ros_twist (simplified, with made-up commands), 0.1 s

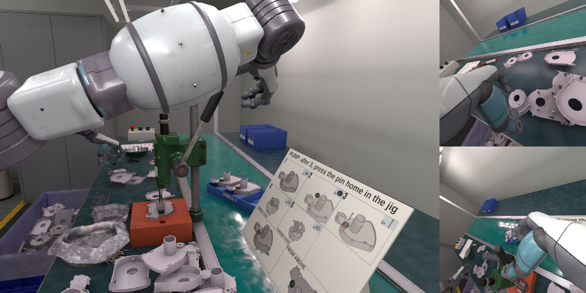R 945 -225 1202, -44 79 -42, 88 31 -35, 84, tips 21 6 153, 30 110 154, 6 110 154. L 578 559 810, 7 -9 -99, -78 -63 0, 28, tips 24 -24 133, 25 -92 135, 8 -54 93. Base. Camera 724 -904 1231, 26 94 -23, 96 -27 1

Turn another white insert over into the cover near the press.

right_twist: {linear: {x: 0.000, y: 0.000, z: 0.000}, angular: {x: 0.00, y: 0.00, z: 0.00}}
right_gripper: {position: 0.084}
right_thumb: {thumb_x: 0.000, thumb_y: 0.000, thumb_z: 0.000}
right_index: {index_x: 0.000, index_y: 0.000, index_z: 0.000}
right_middle: {middle_x: 0.000, middle_y: 0.000, middle_z: 0.000}
left_twist: {linear: {x: 0.000, y: 0.000, z: 0.000}, angular: {x: 0.00, y: 0.00, z: 0.00}}
left_gripper: {position: 0.029}
left_thumb: {thumb_x: 0.000, thumb_y: 0.000, thumb_z: 0.000}
left_index: {index_x: 0.000, index_y: 0.000, index_z: 0.000}
left_middle: {middle_x: 0.000, middle_y: 0.000, middle_z: 0.000}
cmd_vel: {linear: {x: 0.000, y: 0.000}, angular: {z: 0.00}}
